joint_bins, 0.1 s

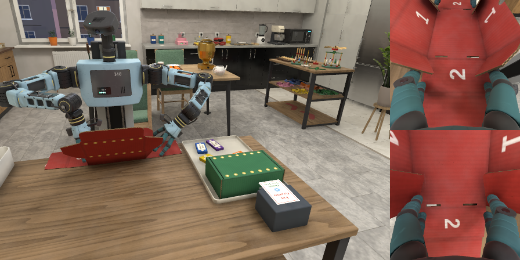R joints 85 47 -89 110 89 -77 63, 450 -111 830, 4 21 -98, 100 -1 4, 112, tips 19 -66 132, 19 66 131, -19 65 131, -19 -66 131. L joints 74 69 -88 103 127 -58 17, 452 175 827, -1 -73 -68, -100 0 1, 112, tips 19 66 131, 19 -66 131, -19 -67 131, -19 67 131. Torso joints 583. Base. Camera 1531 31 1371, -88 27 -40, 28 96 2

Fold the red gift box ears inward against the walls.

126 139 131 129 133 129 118 255 128 128 128 128 128 128 128 128 128 128 128 128 128 128 128 128 128 128 128 255 128 128 128 128 128 128 128 128 128 128 128 128 128 128 128 128
